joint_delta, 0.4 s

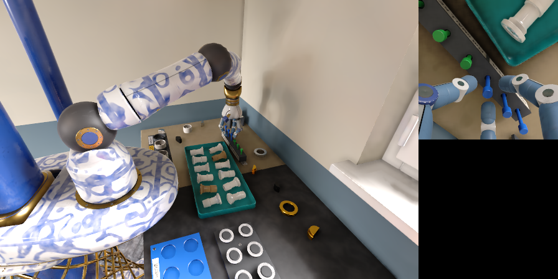R joints -20 70 48 69 -52 62 -48, 480 409 852, 1 0 -100, -50 87 0, 30, tips 0 -23 147, 19 11 147, -20 11 146. Torso joints 583. Base. Camera 271 -433 1354, 10 84 -53, 99 -14 -3

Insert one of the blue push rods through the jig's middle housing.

R500500500500500500500485t500508500i492495500m506497500 B500500500
